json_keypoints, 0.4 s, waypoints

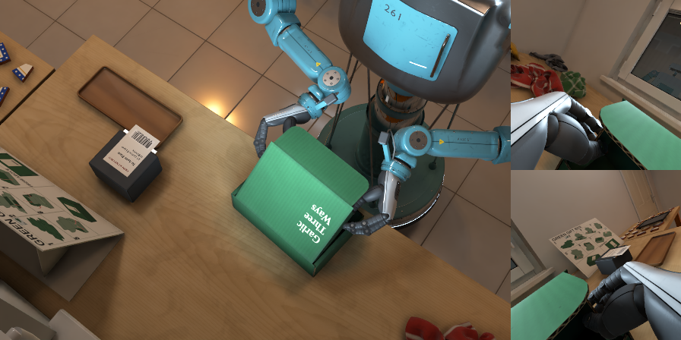R 496 -102 105, 87 36 -33, 39 -92 1, 4, tips 14 37 123, 22 57 127, 5 55 126. L 517 117 106, 78 -53 -33, -56 -83 -1, 4, tips 13 -40 124, 21 -60 126, 4 -57 126. Base. Camera 991 265 1382, -32 -27 -91, -60 80 -2
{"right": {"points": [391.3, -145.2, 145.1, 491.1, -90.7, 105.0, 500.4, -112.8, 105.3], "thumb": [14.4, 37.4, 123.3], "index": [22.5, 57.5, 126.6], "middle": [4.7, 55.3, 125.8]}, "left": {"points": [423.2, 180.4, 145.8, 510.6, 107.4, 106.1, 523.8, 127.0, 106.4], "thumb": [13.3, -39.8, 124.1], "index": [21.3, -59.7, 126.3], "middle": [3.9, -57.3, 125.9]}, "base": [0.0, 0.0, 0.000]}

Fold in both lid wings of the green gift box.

{"right": {"points": [394.9, -144.2, 143.4, 493.4, -88.6, 102.0, 501.8, -107.3, 102.0], "thumb": [14.5, 37.7, 123.6], "index": [22.5, 57.4, 127.6], "middle": [4.5, 56.2, 125.8]}, "left": {"points": [426.7, 179.3, 142.9, 512.6, 105.9, 101.6, 524.3, 122.2, 101.6], "thumb": [12.6, -39.6, 124.2], "index": [21.4, -58.6, 126.3], "middle": [3.9, -57.3, 126.9]}, "base": [-0.1, 0.1, 0.000]}
